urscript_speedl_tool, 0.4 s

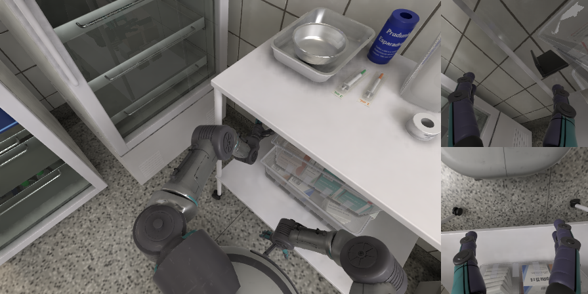R 174 829 132, 0 100 0, -71 0 70, 83, tips 0 -50 96, 8 49 97, -8 49 97. L 170 672 531, 51 0 86, 56 76 -33, 83, tips 0 50 96, 8 -49 97, -8 -49 97. Camera 1277, 0 85 52, 100 0 0

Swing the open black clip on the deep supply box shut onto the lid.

speedl(in_tool([0.000, 0.000, 0.000, 0.00, 0.00, 0.00]), a=5) # right
rq_move(0) # right
set_thumb([0.000, 0.000, 0.000]) # right
set_index([0.000, 0.000, 0.000]) # right
set_middle([0.000, 0.000, 0.000]) # right
speedl(in_tool([0.030, -0.018, 0.071, 0.00, 0.00, 0.00]), a=5) # left
rq_move(0) # left
set_thumb([0.000, 0.000, 0.000]) # left
set_index([0.000, 0.000, 0.000]) # left
set_middle([0.000, 0.000, 0.000]) # left
